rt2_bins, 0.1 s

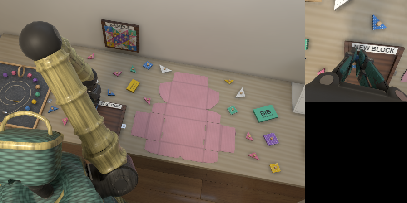R 544 -215 860, 0 0 -100, -64 -76 0, 11. Base. Camera -234 -212 2251, 44 -18 -88, -33 -94 3

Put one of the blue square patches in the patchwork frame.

0 128 128 127 128 128 128 240 128 128 128
